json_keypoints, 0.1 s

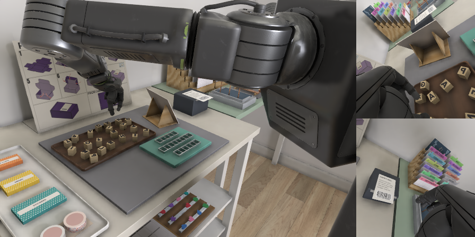R 553 -134 1050, 0 0 -100, 100 0 0, 81, tips 13 -10 103, 18 89 104, 3 90 105, -11 90 102, -24 88 86. L 560 323 904, -1 0 -100, -75 66 0, 14, tips 13 -20 104, 13 -58 105, 5 -37 63, -9 -34 55, -18 -33 50. Base. Camera -247 459 1275, 82 -37 -43, -37 -92 9
{"right": {"points": [552.9, -133.8, 1170.2, 502.4, -134.0, 1050.3, 603.0, -134.1, 1050.1], "thumb": [12.5, -10.3, 103.3], "index": [17.8, 89.0, 104.3], "middle": [3.3, 89.6, 105.3], "ring": [-10.6, 89.9, 102.2], "little": [-23.7, 87.8, 85.8]}, "left": {"points": [560.9, 322.7, 1023.8, 547.1, 333.9, 903.8, 573.0, 311.3, 903.7], "thumb": [12.9, -20.2, 104.2], "index": [13.0, -57.8, 104.9], "middle": [5.2, -36.6, 62.7], "ring": [-8.6, -33.7, 55.3], "little": [-18.4, -33.0, 50.2]}, "base": [0.0, 0.0, 0.000]}

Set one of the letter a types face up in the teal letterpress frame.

{"right": {"points": [552.8, -134.1, 1170.2, 502.4, -134.1, 1050.3, 603.0, -134.3, 1050.2]}, "left": {"points": [582.7, 292.7, 981.6, 570.0, 303.8, 861.5, 596.1, 281.2, 861.6], "thumb": [13.0, -20.1, 104.2], "index": [12.8, -57.9, 104.9], "middle": [5.2, -36.6, 62.8], "ring": [-7.9, -34.1, 56.0], "little": [-18.2, -33.1, 50.1]}, "base": [0.0, -0.2, 0.000]}
